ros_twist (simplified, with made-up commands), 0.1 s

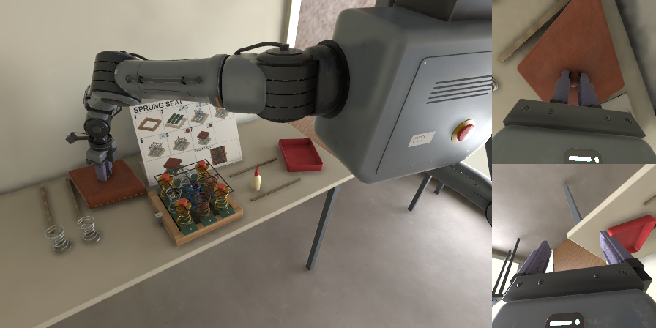R 251 -244 109, 34 0 -94, 33 94 12, 94. L 511 619 64, 8 13 -99, 85 -53 0, 21. Base. Camera -395 484 773, 72 -30 -62, -35 -94 5

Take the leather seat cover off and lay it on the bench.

right_twist: {linear: {x: 0.000, y: 0.000, z: 0.000}, angular: {x: 0.00, y: 0.00, z: 0.00}}
right_gripper: {position: 0.094}
left_twist: {linear: {x: 0.001, y: 0.002, z: -0.020}, angular: {x: 0.00, y: 0.00, z: 0.00}}
left_gripper: {position: 0.016}
cmd_vel: {linear: {x: 0.000, y: 0.000}, angular: {z: 0.00}}
